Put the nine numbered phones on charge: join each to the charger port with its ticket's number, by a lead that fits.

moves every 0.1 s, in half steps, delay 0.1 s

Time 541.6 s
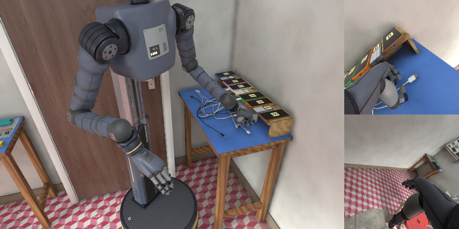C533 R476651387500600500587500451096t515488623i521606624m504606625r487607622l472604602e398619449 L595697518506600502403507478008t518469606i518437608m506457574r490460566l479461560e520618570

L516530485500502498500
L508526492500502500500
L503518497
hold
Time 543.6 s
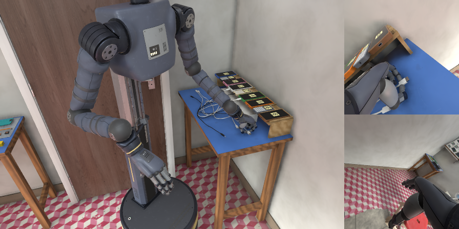C533 R476651387500600500587500451096t515488623i521606624m504606625r487607622l472604602e398619449 L598704514507600501402507480003t518466605i518441607m506457569r490460561l479460555e523621564

L496498499t501490496i502510495m500500497r500499497l500500498
L489486494t501487494i502513493m500500497l500500498
L483472482m500500497r500499498l500499498
L483460466498502500500t501486493i503513493m500499498
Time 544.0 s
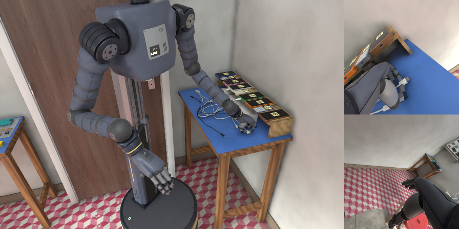C533 R477651387500600500587500451096t515488623i521606624m504606625r487607622l472604602e398619449 L597702513507600501402507480002t518466606i518441608m506456565r490459558l479460553e523621564

L485452448496504499500m500499498r499499499l500499499
L486446431492506500500l500499499e504504491
L489442422490508500500e510506484
L492442416492508500500t503487493i497513492r500499499e510508474
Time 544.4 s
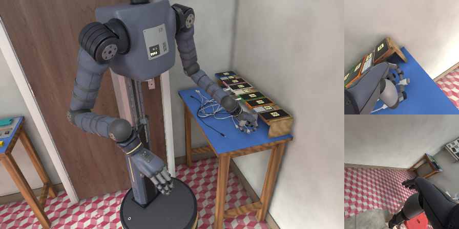C533 R476651387500600500587500451096t515488623i521606624m504606625r487607622l472604602e398620449 L593690499507600496402507483001t516464606i525442608m506455563r490459557l478459551e522622562

L490444414492508500500e510512465
L493446412490508500500e511512459
L491448412490508500500e510512455
L491448410490508500500e513510452
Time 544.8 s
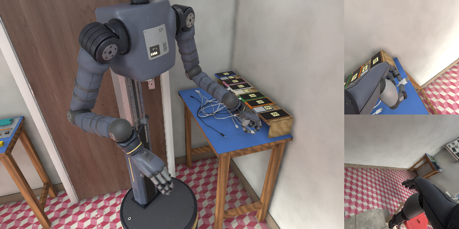C533 R476651387500600500587500451096t515488623i521606624m504606625r487607622l472604602e398620449 L592680483507599490401506488001t517464606i518441609m506455563r490458556l478459551e524623557

L491450410490508500500
L493450410490510500500
L491450412490508500500
L487450411490508500500
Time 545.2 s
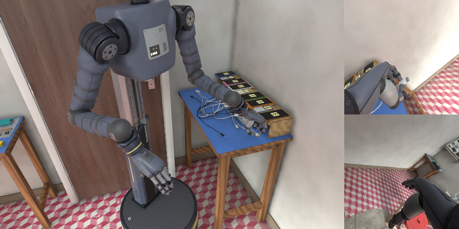C533 R477651387500600500587500451096t515488623i521606624m504606625r487607622l472604602e398619449 L590669463507598483400506494001t518464606i518441609m506455563r490458556l478459551e526626545

L481450412492508500500
L472450414490508498500e519498449
L460452420490508498500e529492461
L448456429490508500500e535490471
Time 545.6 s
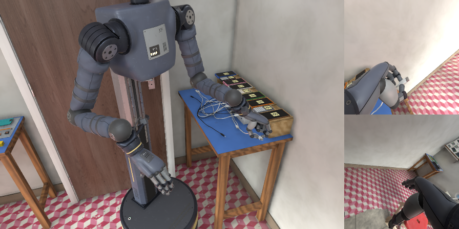C533 R476651387500600500587500451096t515488623i521606624m504606625r487607622l472604602e398619449 L584657442506597475400507500001t518464606i518441609m506455563r490458556l478459551e530626531

L437458435489510502500e531490472
L429460443490510500500e522492474
L423462450492508500500e520490476
L423468458492508500500e510494475
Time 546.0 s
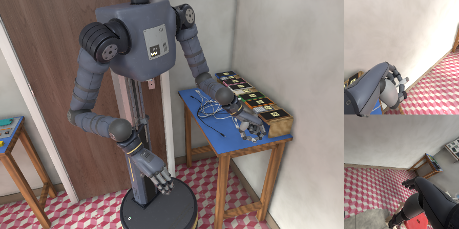C533 R477651387500600500587500451096t515488623i521606624m504606625r487607622l472604602e398620449 L569649430505595468400507506001t518464606i518441609m506455563r490458556l478459551e536624526

L432474466492506500500e491500477
L441478471494506501500e480506477
L450482475494506501500e480504479
L459486481e483502484
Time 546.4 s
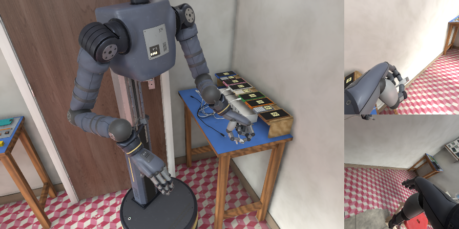C533 R476651387500600500587500451096t515488623i521606624m504606625r487607622l472604602e398619449 L557644423503593464401507509001t518464606i518441609m506455563r490458556l478459551e534624522

L472490488498502502500e488502489
L487494495
hold
hold
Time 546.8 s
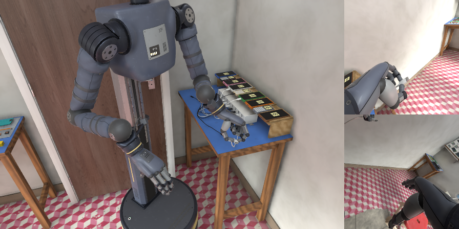C533 R476651387500600500587500451096t515488623i521606624m504606625r487607622l472604602e398620449 L552642421502592462401507511001t518464606i518441609m506455563r490458556l478459551e531625519

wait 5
L500500500
hold
L498500498t502487493i503515490r500499500
L487496487t502486493
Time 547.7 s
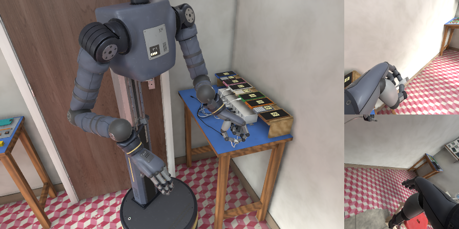C533 R477651387500600500587500451096t515488623i521606624m504606625r487607622l472604602e398620449 L552642421502592462401507511001t518464606i518441609m506455563r490458556l478459551e531625519

L475490476i503516489
L470488479500500498500
L473490494
L490498537
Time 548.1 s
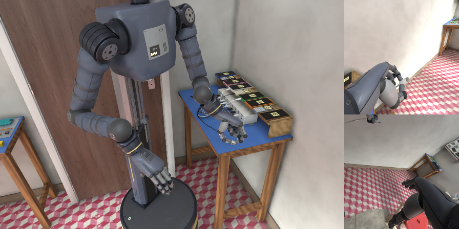C533 R476651387500600500587500451096t515488623i521606624m504606625r487607622l472604602e398620449 L547641417503593462401508511001t518464606i519441608m506455563r490457556l478459551e528625515

L509506580e512508576
L520512603e520504603
L522512603e518498604
L520512595508494500500e509496582
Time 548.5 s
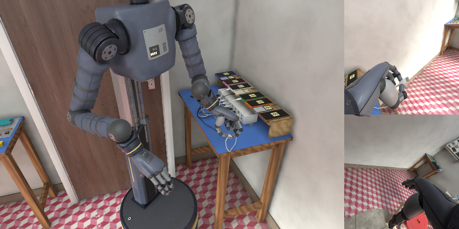C533 R477651387500600500587500451096t515488623i521606624m504606625r487607622l472604602e398620449 L549642434503592462401508511001t518464606i519441608m506455563r490457556l478459551e531625534

L516510584516486500500e501496551
L514510575518478500500
L513512570516470502500
L515516571512464501500
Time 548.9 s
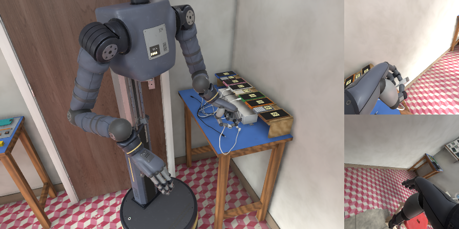C533 R476651387500600500587500451096t515488623i521606624m504606625r487607622l472604602e398620449 L553644452507596472400507500001t518464606i519441608m506455563r490457556l478459551e529625543

L517520571508462502500
L517524569506462501500
L516526567504462501500e452504524
L516530565504462501500e436506521
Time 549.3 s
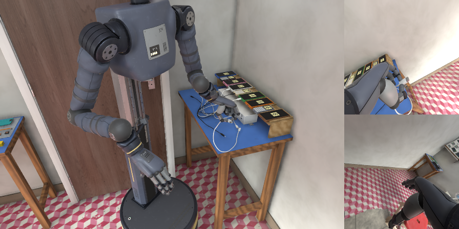C533 R477651387500600500587500451096t515488623i521606624m504606625r487607622l472604602e398620449 L556648465511597479403506476001t518464606i519441608m506455563r490457556l478459551e525626547

L516534565506462501500e445504517
L517536563506462501500e466500513
L518538559504462501500
L520542558504462501500
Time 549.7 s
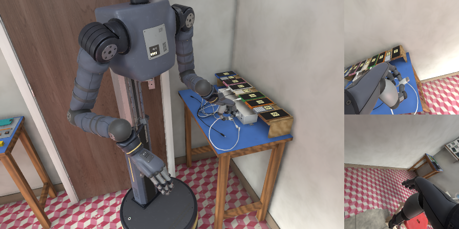C533 R476651387500600500587500451096t515488623i521606624m504606625r487607622l472604602e398619449 L560656481516598486415506448001t518464606i519441608m506455563r490457556l478459551e513626552

L520546556504462501500
L518546555504462501500
L517544555506462501500
L518544555505462503500e491502494
